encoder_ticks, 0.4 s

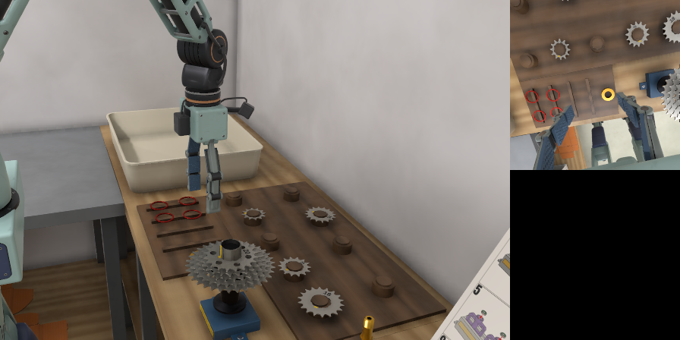R joints 24 28 42 122 -29 40 33, 419 79 137, 0 0 -100, 7 -100 0, 92. Torso joints 435. Base. Camera 171 -753 574, 36 84 -41, 93 -38 3
2320,2364,2521,3440,1719,2506,2427,92,435,0,0,2048

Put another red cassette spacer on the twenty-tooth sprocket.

2123,2456,2444,3381,1666,2470,2608,92,435,0,0,2048
